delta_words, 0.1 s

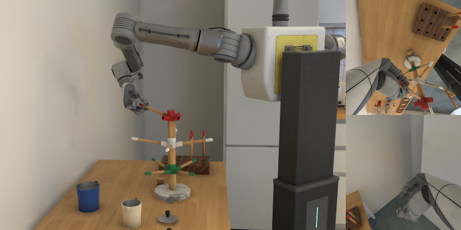R 572 158 2139, -59 77 -26, -41 0 91, 30, tips 15 28 134, 25 73 136, 7 74 135, -11 43 72. L -124 293 1690, 66 18 -73, 27 -96 0, 1, tips 17 -41 134, 25 -58 136, 6 -60 135, -11 -43 62. Base. Camera 647, 0 19 98, 100 2 0

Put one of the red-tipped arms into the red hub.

R right 0 L right 6 up 4 away 1 tipaway 1 cw 1 tipleft 1 close 1t498488496i499506497m501505498r500500500
